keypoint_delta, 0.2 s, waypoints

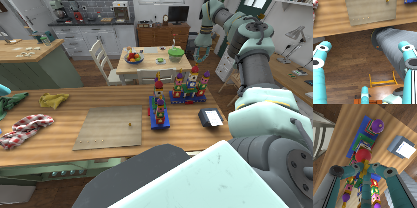R 268 324 645, 5 100 -1, 6 -1 -100, 2, tips 0 -10 145, 5 7 145, -4 7 144. L -384 139 119, 0 100 0, 90 0 44, 142, tips 0 82 147, 71 -41 147, -71 -41 147. Base. Head -26 49. Camera 671, 0 76 65, 100 0 0

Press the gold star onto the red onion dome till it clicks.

R500503501497500552504499447t500538468i461474449m537473451 L500500500500500500500500500 B500500500 E501500
